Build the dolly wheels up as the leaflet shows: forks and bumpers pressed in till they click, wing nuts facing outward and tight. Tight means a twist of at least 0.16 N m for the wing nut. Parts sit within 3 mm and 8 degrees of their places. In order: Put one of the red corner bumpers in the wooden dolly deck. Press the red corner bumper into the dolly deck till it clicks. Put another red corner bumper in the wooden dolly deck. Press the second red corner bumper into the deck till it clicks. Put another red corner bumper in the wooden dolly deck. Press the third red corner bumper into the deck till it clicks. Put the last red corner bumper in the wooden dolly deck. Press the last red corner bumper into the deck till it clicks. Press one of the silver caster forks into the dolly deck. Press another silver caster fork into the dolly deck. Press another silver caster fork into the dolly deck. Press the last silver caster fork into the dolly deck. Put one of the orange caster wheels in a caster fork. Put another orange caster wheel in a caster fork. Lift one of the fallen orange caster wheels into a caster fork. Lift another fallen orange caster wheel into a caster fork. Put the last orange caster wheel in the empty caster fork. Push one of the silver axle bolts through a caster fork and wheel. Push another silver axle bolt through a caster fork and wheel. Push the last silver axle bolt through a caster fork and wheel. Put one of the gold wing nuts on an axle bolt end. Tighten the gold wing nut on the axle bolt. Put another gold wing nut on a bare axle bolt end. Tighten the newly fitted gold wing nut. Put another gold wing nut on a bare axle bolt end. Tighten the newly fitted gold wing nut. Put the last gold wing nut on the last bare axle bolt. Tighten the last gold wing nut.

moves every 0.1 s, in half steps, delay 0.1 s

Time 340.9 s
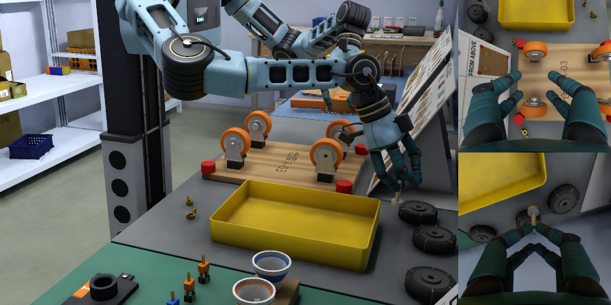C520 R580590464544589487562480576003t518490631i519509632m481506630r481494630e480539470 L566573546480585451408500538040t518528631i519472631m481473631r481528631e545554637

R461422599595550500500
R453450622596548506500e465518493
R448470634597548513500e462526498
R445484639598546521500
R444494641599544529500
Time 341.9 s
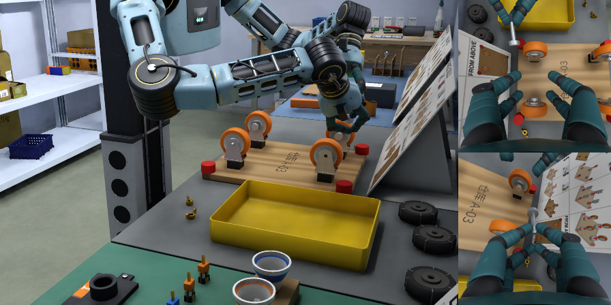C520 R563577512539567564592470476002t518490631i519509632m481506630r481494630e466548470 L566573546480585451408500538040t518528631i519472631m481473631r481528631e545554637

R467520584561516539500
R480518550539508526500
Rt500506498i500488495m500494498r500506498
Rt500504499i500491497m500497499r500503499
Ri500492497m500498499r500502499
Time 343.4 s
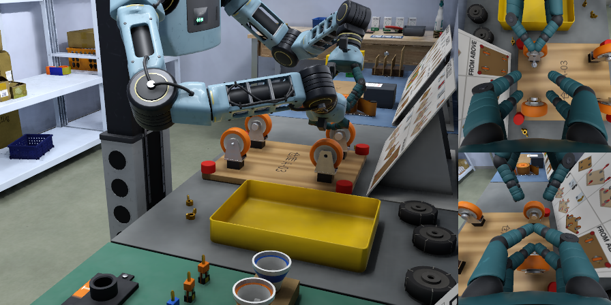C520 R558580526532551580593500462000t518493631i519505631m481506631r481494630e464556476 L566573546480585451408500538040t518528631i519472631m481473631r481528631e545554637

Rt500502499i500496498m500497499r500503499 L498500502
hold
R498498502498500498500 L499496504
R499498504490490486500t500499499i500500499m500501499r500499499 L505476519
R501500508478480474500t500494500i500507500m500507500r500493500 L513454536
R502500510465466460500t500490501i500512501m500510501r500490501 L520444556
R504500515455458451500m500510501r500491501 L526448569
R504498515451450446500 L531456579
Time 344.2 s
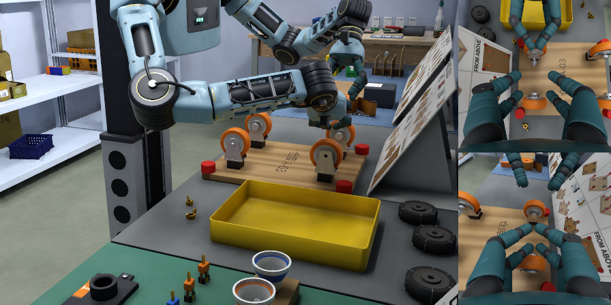C520 R558580527531555577595484474010t518486631i519512631m481513631r481487631e465555476 L568567551480585451407500538040t518528631i519472631m481473631r481528631e547552641

R504498515450446444500t500499500i500503500m500503500 L532466582
R504498515449442446500 L523478562
R504498515451440448500
R504498513451438450500
R502502512453436452500
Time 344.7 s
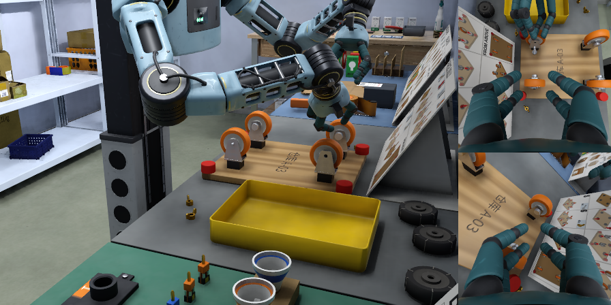C520 R559580529527568568586451514018t518483631i519517631m481517631r481483631e470553475 L573562563480585451408500538040t518528631i519472631m481473631r481528631e547550648

R502502510453434452500
R502504512454432457500
R502504512456430459500
R502506512455428461500
R502506510457426463500
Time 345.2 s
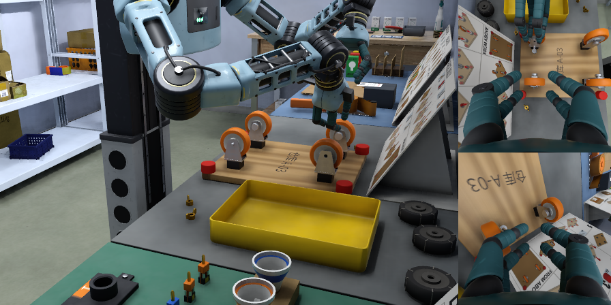C520 R560581531522580556550441563018t518483631i519517631m481517631r481483631e476550476 L573562563480585451408500538040t518528631i519472631m481473631r481528631e547550648

R503506509457424465500
R503508509458422467500
R501508508460420472500
R501510508461418474500 L498498502
R499508508461418476500
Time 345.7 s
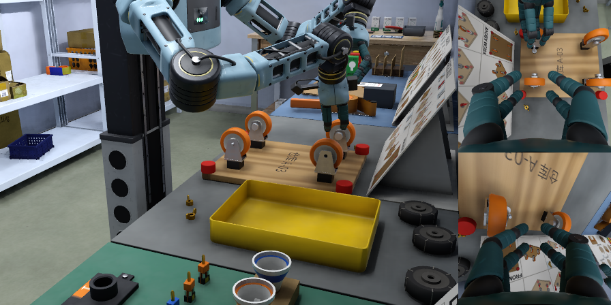C520 R560583533516590541491460591018t518483631i519517631m481517631r481483631e484545477 L573562563480585451408500538040t518528631i519472631m481473631r481528631e547550648

R499510506463418478500
R499510506463416480500
R499510506464414484500
R501510506466414487500
R501510506467414491500
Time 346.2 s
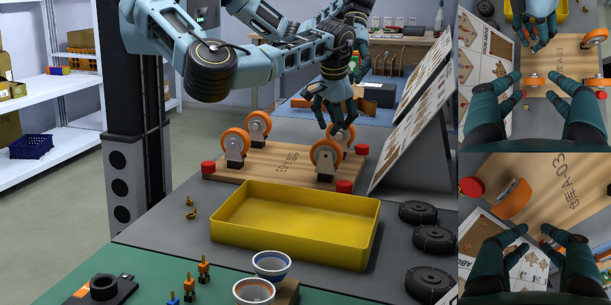C520 R561585533511596527443484580018t518483631i519517631m481517631r481483631e490542479 L573561564480585451408500538040t518528631i519472631m481473631r481528631e547550648

R501510506469416493500
R499510504476432496500
R499510504484452498500
R498510502
R498510502
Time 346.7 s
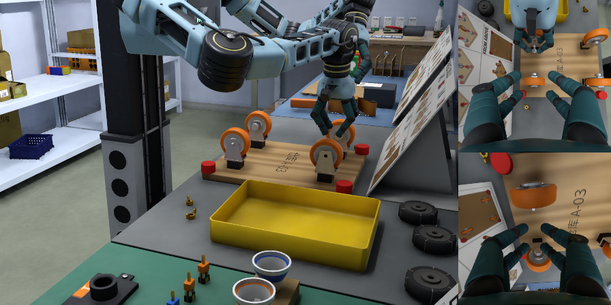C520 R561588534505599513410499543018t518483631i519517631m481517631r481483631e496538483 L573561564480585451408500538040t518528631i519472631m481473631r481528631e547550648

R497510504
R499512504
R500510502
R500508502
hold
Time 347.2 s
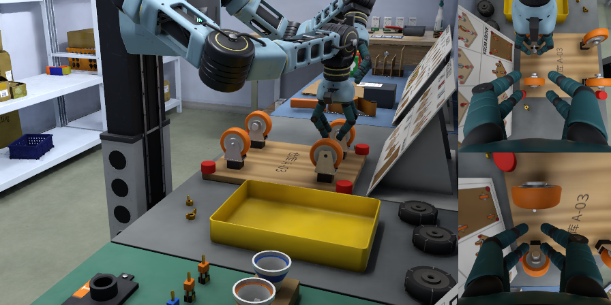C520 R561590535504599511408499539018t518483631i519517631m481517631r481483631e497539484 L573561564480585451408500538040t518528631i519472631m481473631r481528631e547550648

hold
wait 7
R496500497
hold
L496500497
hold
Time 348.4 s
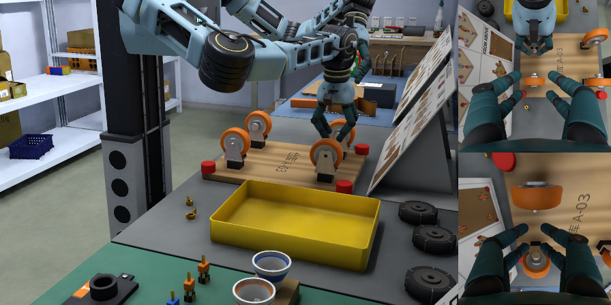C520 R561591534504599511408499539018t518483631i519517631m481517631r481483631e497539484 L573561564480585451408500538040t518528631i519472631m481473631r481528631e547550648

hold
L498498500
hold
R496502499
R494516497
R493534493
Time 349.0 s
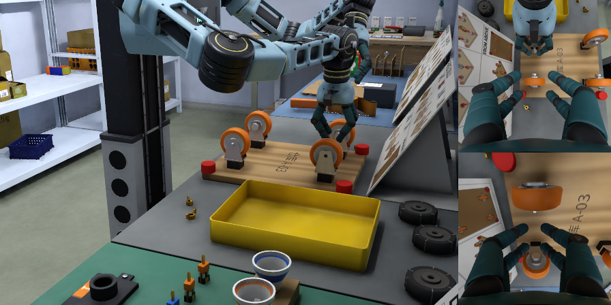C520 R561591534504599511408500539018t518483631i519517631m481517631r481483631e496539483 L573561563480585451408500538040t518528631i519472631m481473631r481528631e547550648

R493546491
R494550489
R493544491498498498500
R493538493
R495530495
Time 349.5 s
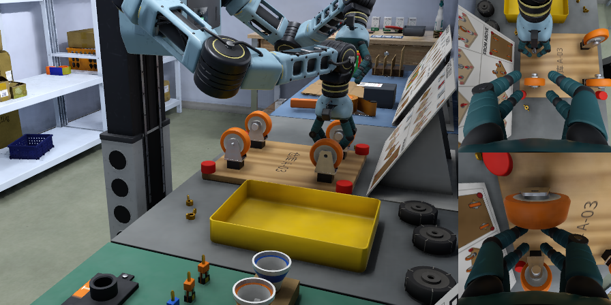C520 R560600533504599511408500539018t518483631i519517631m481517631r481483631e495542484 L573561563480585451408500538040t518528631i519472631m481473631r481528631e547550648

R496522497
hold
hold
hold
hold
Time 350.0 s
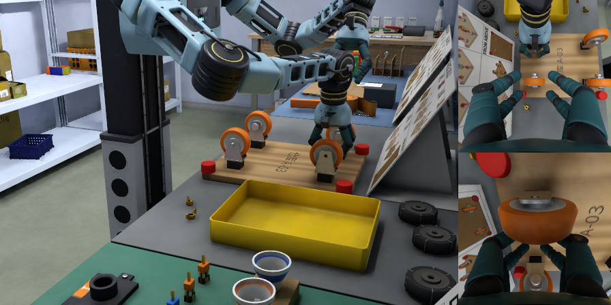C520 R560603532505599511408500538018t518483631i519517631m481517631r481483631e494543484 L573561563480585451408500538040t518528631i519472631m481473631r481528631e547550648

Rt500505500i500495500m500495500r500506500
hold
Rt500505500i500495500m500495500
Rt500505500i500495500m500495500r500506500
Rt500505500i500495500m500495500r500506500
Rt500505500i500495500m500495500r500506500
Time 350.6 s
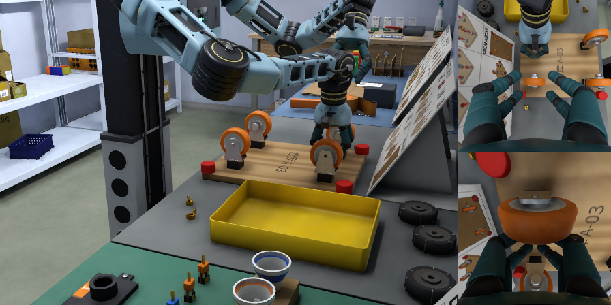C520 R560603532505599511408500538006t518489631i519511631m481511631r481490631e494543484 L573561563480585451408500538040t518528631i519472631m481473631r481528631e547550648

Rt500500499i500499500m500495500r500505500
Rt500502499i500497499r500501500
Rt500505498i500492497m500495498r500505498
Rt500509497i500487495m500491495r500510495
Rt500510496i500486494m500490494r500512494
Rm500490495
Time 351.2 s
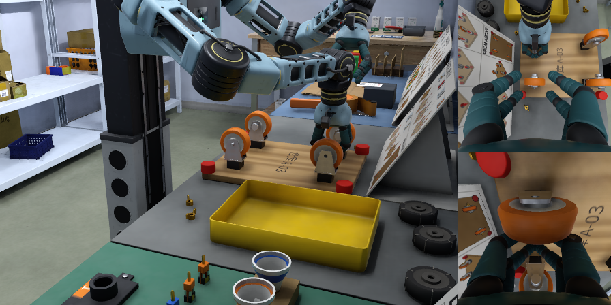C520 R560603532505599511408500538003t518491631i519510632m481507631r481494631e494543484 L573561563480585451408500538040t518528631i519472631m481473631r481528631e547550648

hold
hold
hold
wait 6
R498496502
R499492506
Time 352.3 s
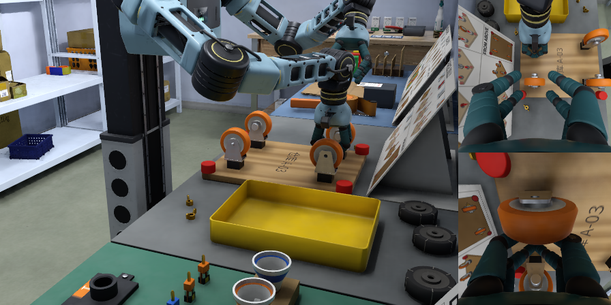C520 R560603532505599511408500538002t518492631i519510632m481507630r481495631e494543484 L573561563480585451408500538040t518528631i519472631m481473631r481528631e547550648

R502476510
R504460515e516482500
R504446515
R504440515
R502454510
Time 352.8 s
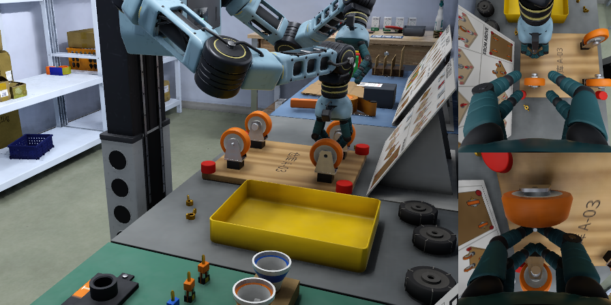C520 R561599534505599511408501538002t518492631i519510632m481507630r481495631e495541484 L573562563480585451408500538040t518528631i519472631m481473631r481528631e547550647

hold
hold
hold
hold
R498476502i500485493m500489495r500511494 L487512478504500499500
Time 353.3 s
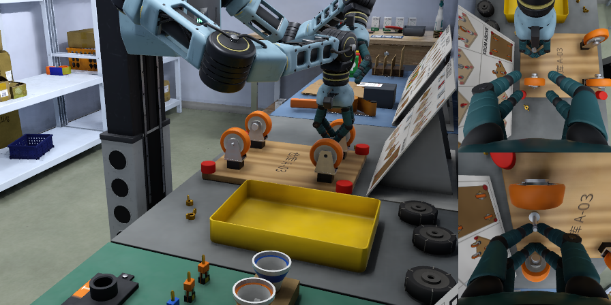C520 R561593535505599511408500538002t518492631i519510632m481507630r481495631e497539484 L573561563480585451408500538040t518528631i519472631m481473631r481528631e547550647

R497458504502504500500r500512494 L480522461507500497500
R498454502510520500500i500484493 L478522458
R498466498520540501500
R497476495530564502500
R497482495538578504500
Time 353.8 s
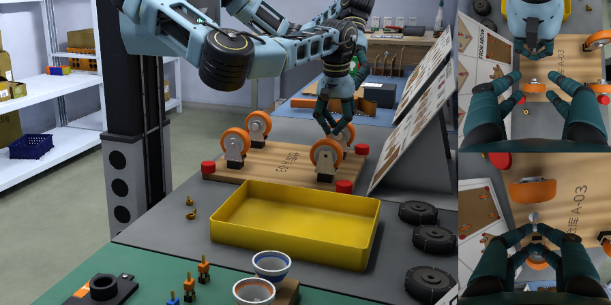C520 R561587536506599516413498549002t518492631i519510632m481507630r481495631e497538483 L571565558481586454408500538040t518528631i519472631m481473631r481528631e547551644

R495482495543586509500
R495482495549590513500
R495482493552588518500
R495484493553588522500
R495484491555584526500
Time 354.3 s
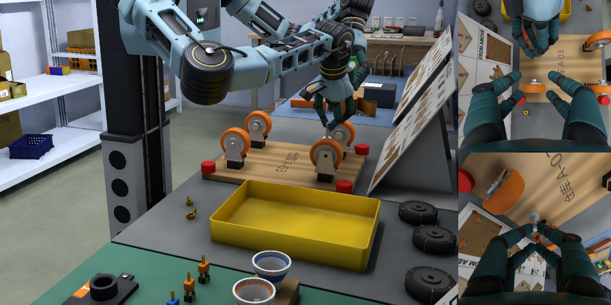C520 R561583535515591538454472584002t518492631i519510632m481507630r481495631e488543478 L571565558481586453408500538040t518528631i519472631m481473631r481528631e547551643

R495484493556582531500
R495484493558578533500
R495484493559576537500
R493486491561572541500
R494486489562570546500
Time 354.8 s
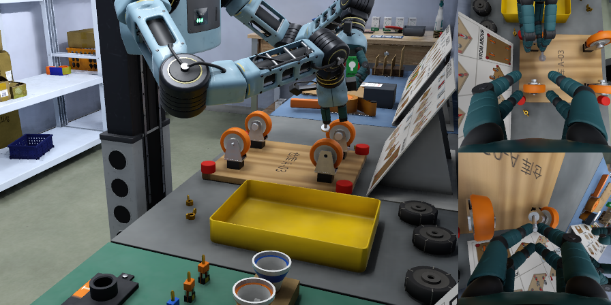C520 R561580534525575561516434574002t518492631i519510632m481507630r481495631e476550475 L571565558481586453408500538040t518528631i519472631m481473631r481528631e547551643

R492488489563566550500e456518497
R492490487565562552500
R492494485567558555500
R490498484568554557500
R490502484568550559500
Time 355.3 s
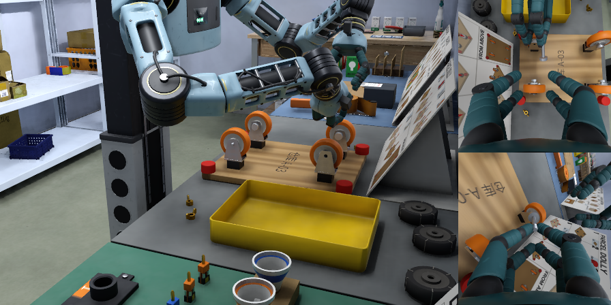C520 R560578532531557576560426531002t518492631i519510632m481507630r481495631e469553475 L571565558481586453408500538040t518528631i519472631m481473631r481528631e547551643

R490506484569544563500
R490510484571540565500
R492512487571536565500 L497502495502500498500
R494514489571530567500 L484518469507500497500
R493516491569526567500 L472534441509500495500
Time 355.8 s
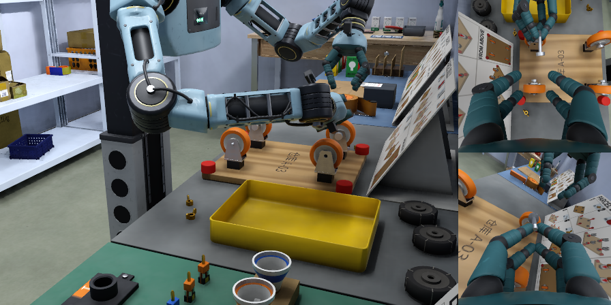C520 R559579529536532588588457480002t518492631i519510632m481507630r481495631e463558478 L570565557481587454408500538040t518528631i519472631m481473631r481528631e547551643

R495514491560518558500 L468540430511500496500
R495512493548512546500 L471534437509500495500
R496506497530506529500 L480522461
R498502502516504515500
R497500504e502498498
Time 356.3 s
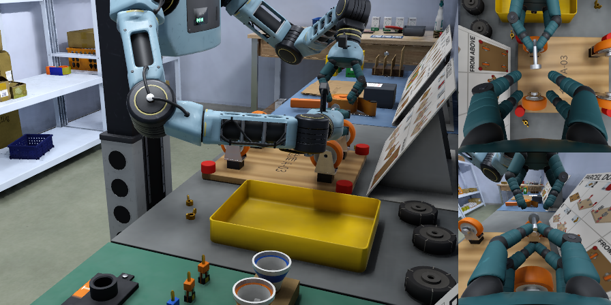C520 R558581528537513592593498463002t518492631i519510632m481507630r481495631e462562482 L566571546483590459408500538040t518528631i519472631m481473631r481528631e548552634

hold
hold
hold
hold
hold
L498498502
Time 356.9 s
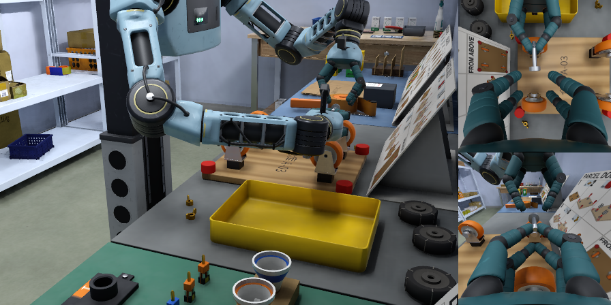C520 R558581528538512592592500462002t518492631i519510632m481507630r481495631e461561482 L565572546483590459408500538040t518528631i519472631m481473631r481528631e547552634

hold
R499498504i500484492 L498498502
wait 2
L494516497493498503500t500494500i500505500m500505500r500495500
L491532491487496504500
L490540488485494506500i500505500r500495500
L490536488485494506500t500494500i500505500m500505500r500495500
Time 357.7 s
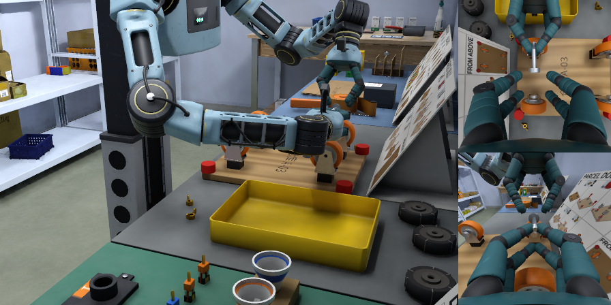C520 R558581528538512592592500462002t518492631i519509632m481507630r481495631e462561482 L565574545482588456407500537031t518523631i519476631m481476631r481524631e545554635

Lt500494500i500505500m500504500r500495500
L494512497t500494500i500505500m500504500r500495500
Lt500494500i500505500m500504500r500495500
Lt500494500i500505500m500504500r500495500
Lt500499500i500501500m500504500r500495500
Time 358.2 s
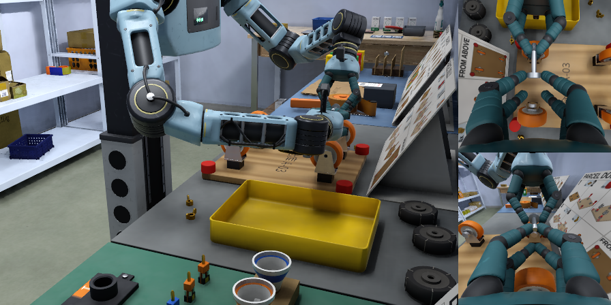C520 R558581528538512592592500462002t518492631i519509632m481507630r481495631e462561482 L564578543481585451406500535018t518516632i519481631m481482631r481518631e543556636

Li500500499m500504500r500495500
Li500500499m500504500r500495500
Lm500504500r500495500
Lm500504500r500495500
Lm500504500r500495500
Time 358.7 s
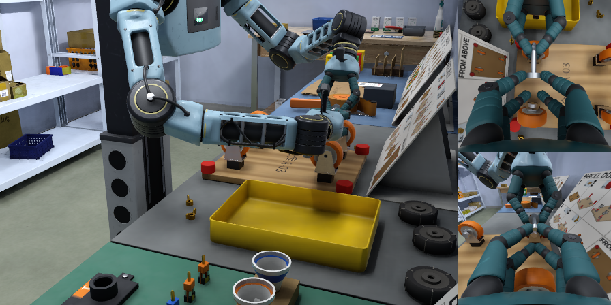C520 R558581528538512592592500462002t518492631i519509632m481507630r481495631e462561482 L564578543481585451406500535019t518516632i519480631m481486631r481512631e543556636

Lm500504500r500495500
Lt500497499i500502500m500501500r500498499
Lt500494498i500507498m500505498r500494497
Lt500492497i500510497m500507496r500492495
Lr500493496
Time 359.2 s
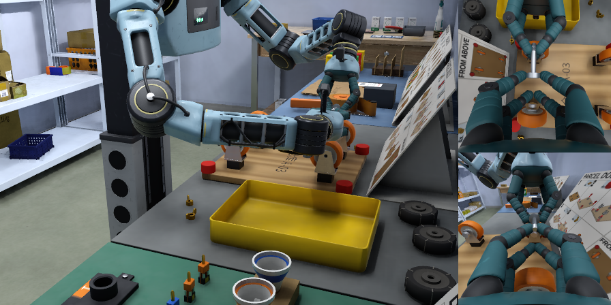C520 R558581528538512592592500462002t518492631i519509632m481507630r481495631e462561482 L564578543481585451406500535018t518515631i519481631m481491631r481506631e543556636

Li500511497m500507497r500493497
Rt500506498i500488494m500491496r500509496
Rt500502500i500496499m500497499r500503499
Rt500499500i500501500m500501500r500499500
Rt500497500i500503500m500503500r500497500
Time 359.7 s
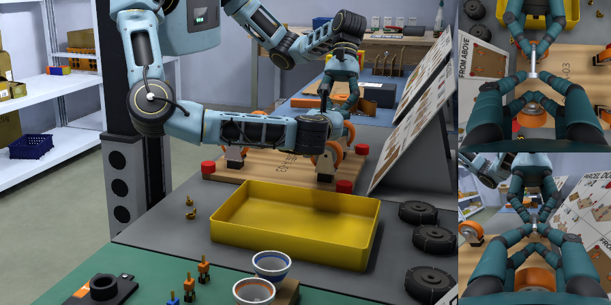C520 R558581528538512592592500462002t518491632i519510632m481507631r481495631e462561482 L564578543481585451406500535016t518514631i519481631m481492630r481504630e543556636

Rt500495500i500505500m500505500r500495500
Rt500483499i500516499m500516500r500482500
Rt500473499i500526499m500527500r500471500
Rt500466499i500534499m500536500r500462500
Rt500473500i500528500m500531500r500468500
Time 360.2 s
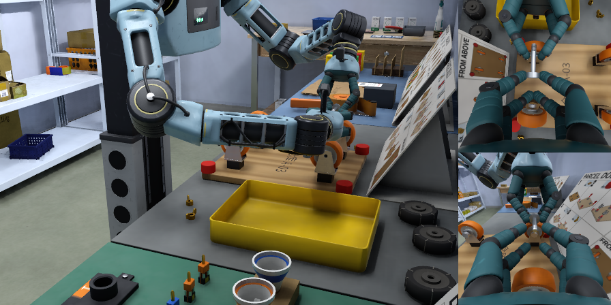C520 R558581528538512592592500462031t518476631i519523632m481520631r481481632e462561482 L564578543481585451406500535016t518514631i519481631m481492630r481504630e543556636

Ri500518499
Rr500490499
hold
R496502499
R491510491i500501500
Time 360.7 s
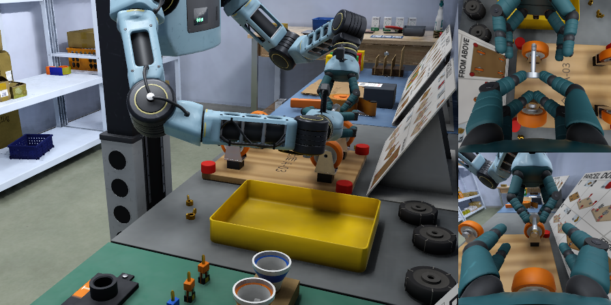C520 R558581528538512592592500462085t518449631i519550631m481550631r481450631e462561482 L564578543481585451406500535016t518514631i519481631m481492630r481504630e543556636

R487522480498500502500 L498502502
R484530471496500501500 L498518502502500498500
R483534467495500503500 L500538500507502497500
R482536469494500501500 L500554500511504496500
R486538474493500503500 L502562500513506494500
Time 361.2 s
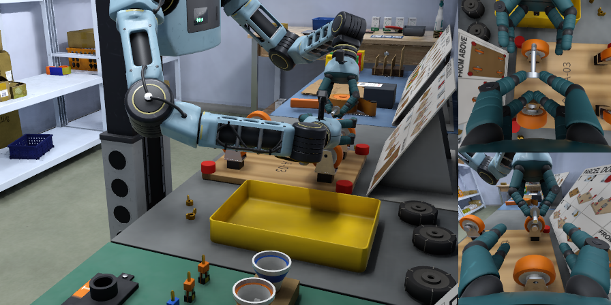C520 R556585524538513592592500462086t518449631i519551631m481551631r481449631e461561481 L564580543482586452406500535016t518514631i519481631m481492630r481504630e543557636

R489538480 L502562502511506494500
R492540487495500503500 L501558504511506496500
R493540495493500503500 L499554504
R496540499 L499550504505502497500
R497542504494500501500 L500546502
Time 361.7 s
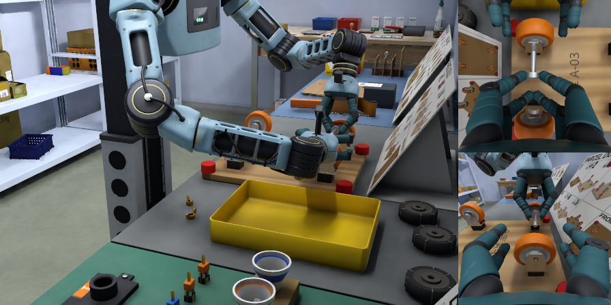C520 R554593520538517591592500462086t518449631i519551631m481551631r481449631e461561482 L564592543483590459408500539016t518514631i519481631m481492630r481504630e542558634

R497540504494500501500 L498540502
R497530504 L498528502
hold
L498504502500500500500
hold
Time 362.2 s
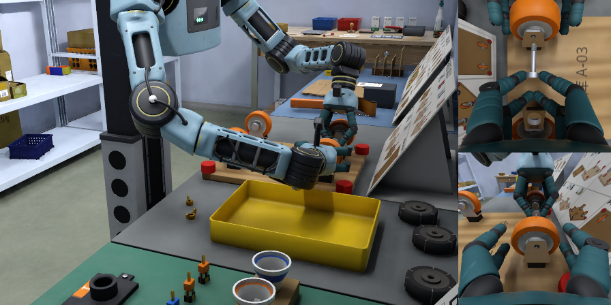C520 R554600520537520591592500462086t518449631i519551631m481551631r481449631e462562483 L565600544483590460408500539016t518514631i519481631m481492630r481504630e540559634

hold
L500498502t500495498i500511495
hold
hold
hold
R500498502t500505500i500494500m500495500r500506500 L496500497496498501500
